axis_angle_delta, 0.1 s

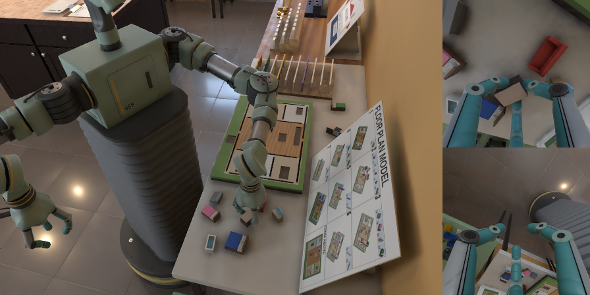R 278 -432 209, 0 1 -100, -51 86 0, 43, tips 0 -29 147, 26 15 147, -26 15 147. L 549 40 39, 0 0 -100, 9 100 0, 29, tips 0 21 145, 21 -11 146, -21 -11 146. Base. Camera 941 -397 928, -54 47 -70, 71 70 -8

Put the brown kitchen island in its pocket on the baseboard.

right gripper: 4.4; thumb: 0.0 0.0 0.0; index: 0.0 0.0 0.0; middle: 0.0 0.0 0.0
left position: -0.5 2.6 3.7; rotation: 0.02 0.02 1.00 3.0; gripper: 1.4; thumb: 0.0 -0.5 -0.2; index: -1.2 0.3 -0.4; middle: 1.2 0.3 -0.4
base: 0.0 0.0 0.0
